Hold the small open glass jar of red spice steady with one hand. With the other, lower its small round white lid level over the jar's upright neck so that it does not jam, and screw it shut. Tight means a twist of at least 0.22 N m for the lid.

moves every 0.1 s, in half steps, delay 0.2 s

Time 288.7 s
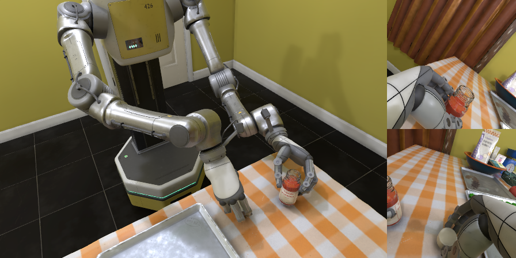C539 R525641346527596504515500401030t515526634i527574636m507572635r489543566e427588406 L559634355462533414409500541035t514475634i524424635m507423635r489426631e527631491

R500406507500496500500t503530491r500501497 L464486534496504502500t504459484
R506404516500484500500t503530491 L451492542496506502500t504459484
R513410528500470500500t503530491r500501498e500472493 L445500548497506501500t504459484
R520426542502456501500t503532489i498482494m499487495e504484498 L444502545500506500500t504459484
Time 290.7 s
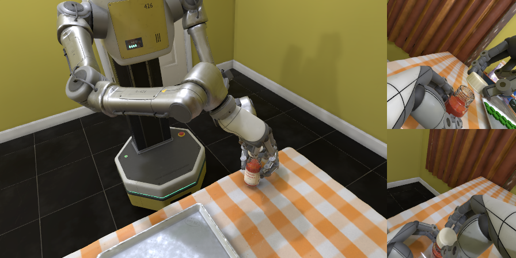C539 R537615370517596521578500437030t515526634i526573636m507572635r489547560e428581404 L538635372455530416412501548035t514475634i524424635m506423635r489426631e520644509

R499502497497500505500t503530491m499488496 L498506499509500497500t503459484e513492492
R498502496494500506500t503530490 L497506498510500495500t503459484e522490493
R498502496494500506500t503530490 L497506498509500497500t503459484r500506498e523490494
R497500498t503530490i497482494 L498506499507500497500t503459484e520490494
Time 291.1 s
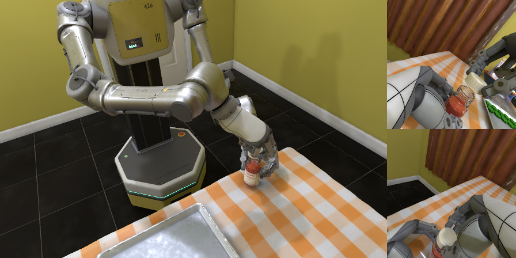C539 R537615370515597520578501437030t515526634i526573636m507572635r489547560e429580404 L538635371455534417412501548035t514475634i524424635m506423635r489426631e521643509

R497500501499500502500t503530490 Lt503459484e514494497
Rt503530490 Lt503459484r500505499
Rt503530490 Lt503459484
Rt503530490 Lt503459484
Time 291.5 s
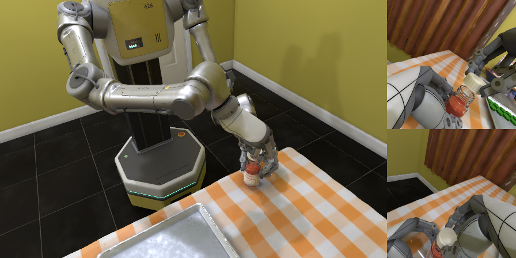C539 R536616369513598518578501437030t515526634i526573636m506572635r489547560e429579404 L537635371456538419412501548035t514475634i524424635m506423635r489426631e525642508

Rt503530490 Lt503459484
R499500502t503530490 Lt502459484
R499502502t503530490 Lt502459484
R499506502t503530490 Lt502459484
R499508502t503530490 Lt502459484
R499508502t503530490 Lt502459484
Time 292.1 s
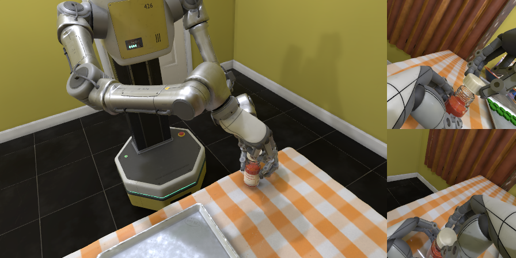C539 R536616369513598518578501437030t515526634i526573636m506572635r489547560e429580404 L537635371456538419412501548035t514475634i524424635m506423635r489426631e525642508

R499508502t502530490 Lt502459484
R499508502t502530490 Lt502459484
R499508502t502530490 Lt502459484
R499508502t502530491m500489496 Lt502459484
